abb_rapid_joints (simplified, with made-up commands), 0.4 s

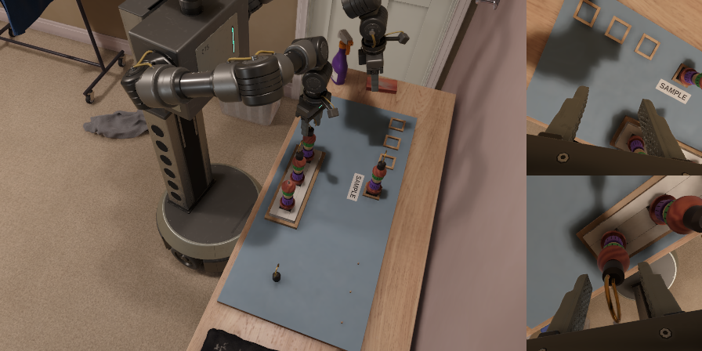R joints 115 -1 -106 99 -69 22 23, 462 11 201, 0 0 -100, -20 -98 0, 51. L joints 129 18 -120 95 -72 24 8, 576 197 302, 19 9 -98, 42 -91 0, 55. Torso joints 749. Camera 825 -878 1236, -31 51 -81, 86 52 0
T_ROB_R: MoveAbsJ [115.0,-1.5,-106.2,99.1,-69.2,22.0,22.7], v10, fine, tool0;
T_ROB_R: g_MoveTo 51.1;
T_ROB_L: MoveAbsJ [129.4,18.0,-120.3,95.4,-72.3,23.7,7.6], v10, fine, tool0;
T_ROB_L: g_MoveTo 54.6;
Set_torso [749.1];

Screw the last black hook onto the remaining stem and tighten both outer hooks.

T_ROB_R: MoveAbsJ [125.8,4.2,-108.6,99.8,-68.1,32.4,12.1], v300, fine, tool0;
T_ROB_L: MoveAbsJ [129.8,9.2,-120.9,91.7,-72.4,30.2,31.1], v150, fine, tool0;
